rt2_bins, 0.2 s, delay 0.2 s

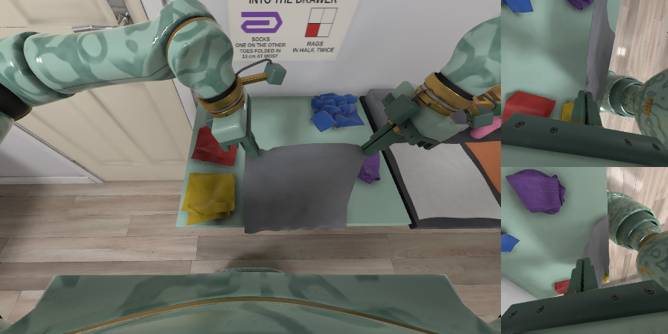R 397 -248 945, -8 33 -94, -100 -2 8, 2. L 395 -6 946, -8 -35 -93, -100 1 8, 2. Base. Head 0 60. Camera 169 0 1270, 50 0 -87, 0 -100 0

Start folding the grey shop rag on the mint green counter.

0 128 128 128 128 128 128 254 128 128 128 128 128 128 255 128 128 128 128 128
